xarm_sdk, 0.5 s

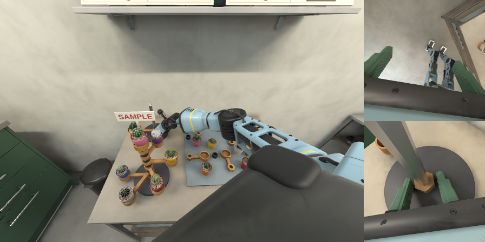R 732 -204 30, 65 37 -67, 49 -87 -1, 43. L 334 396 420, 0 0 -100, 26 -97 0, 110. Base. Head -32 40. Camera 150 -45 589, 65 -41 -64, -53 -85 0
right.set_servo_cartesian([731.5, -204.0, 30.3, -179.5, -47.9, 28.9])
right.set_gripper_position(334)
left.set_servo_cartesian([334.2, 396.0, 420.2, 179.9, -0.1, 15.0])
left.set_gripper_position(850)
base.move(0.0, 0.0, 0.0)
head.move(-32.1, 40.0)

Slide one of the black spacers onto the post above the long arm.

right.set_servo_cartesian([700.9, -227.8, 68.2, -179.7, -48.0, 25.6])
base.move(-0.1, 0.0, 0.0)
